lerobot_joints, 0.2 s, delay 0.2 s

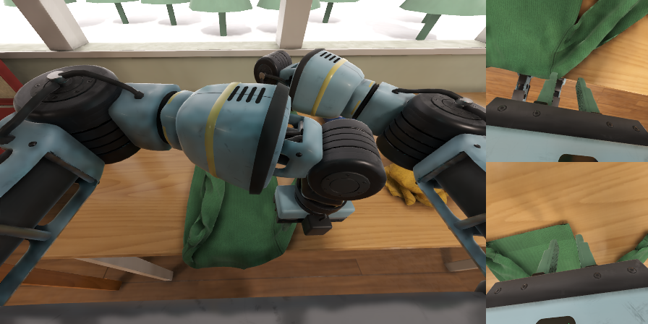R joints 122 12 -87 61 -91 92 -131, 634 -83 62, 0 0 -100, -1 -100 0, 31. L joints 130 -6 -91 102 97 -86 108, 336 -116 76, 0 0 -100, 0 -100 0, 34. Torso joints 327. Base. Head -1 50. Camera 217 -2 423, 65 -2 -76, -2 -100 0
{"right_j1.pos": 122.2, "right_j2.pos": 12.4, "right_j3.pos": -87.3, "right_j4.pos": 61.1, "right_j5.pos": -91.4, "right_j6.pos": 92.1, "right_j7.pos": -130.9, "right_grip.pos": 28, "left_j1.pos": 129.7, "left_j2.pos": -6.4, "left_j3.pos": -91.4, "left_j4.pos": 101.8, "left_j5.pos": 96.6, "left_j6.pos": -86.5, "left_j7.pos": 108.1, "left_grip.pos": 31, "t1.pos": 326.6, "forward.pos": 0.0, "left.pos": 0.0, "turn_left.pos": 0.0, "pan.pos": -1.4, "tilt.pos": 49.6}

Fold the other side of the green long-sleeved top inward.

{"right_j1.pos": 119.9, "right_j2.pos": 12.2, "right_j3.pos": -88.2, "right_j4.pos": 60.7, "right_j5.pos": -92.7, "right_j6.pos": 89.7, "right_j7.pos": -131.1, "right_grip.pos": 28, "left_j1.pos": 126.9, "left_j2.pos": -8.5, "left_j3.pos": -95.5, "left_j4.pos": 100.0, "left_j5.pos": 93.1, "left_j6.pos": -83.2, "left_j7.pos": 108.2, "left_grip.pos": 31, "t1.pos": 326.8, "forward.pos": 0.1, "left.pos": -0.1, "turn_left.pos": 0.0, "pan.pos": -1.4, "tilt.pos": 49.6}
